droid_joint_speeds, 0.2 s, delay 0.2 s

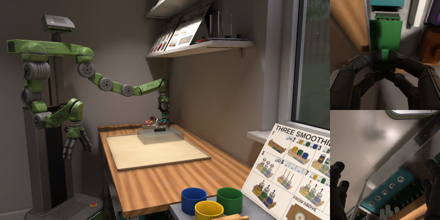R joints 6 -24 47 93 113 156 17, 400 -228 37, 0 0 -100, 0 100 0, 126, tips 18 -74 147, 18 74 147, -18 74 147, -18 -74 147. L joints 52 50 10 45 129 119 107, 437 725 120, -5 22 -97, -93 -36 -3, 7, tips 18 11 146, 18 -12 146, -18 -6 144, -18 6 144. Torso joints 656. Base. Camera 1421 -1184 480, -45 88 -16, 89 45 -1

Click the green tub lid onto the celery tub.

[0.00, 0.00, 0.00, 0.00, 0.00, 0.00, 0.00, 0.00, 0.000, 0.000, 0.000, 0.000, 0.000, 0.000, 0.000, 0.000, 0.000, 0.000, 0.000, 0.000, 0.00, -0.02, -0.09, 0.01, 0.11, -0.21, 0.12, 1.00, 0.000, 0.000, 0.000, 0.000, 0.000, 0.000, 0.000, 0.000, 0.000, 0.000, 0.000, 0.000, 0.000, 0.000, 0.000, 0.00]
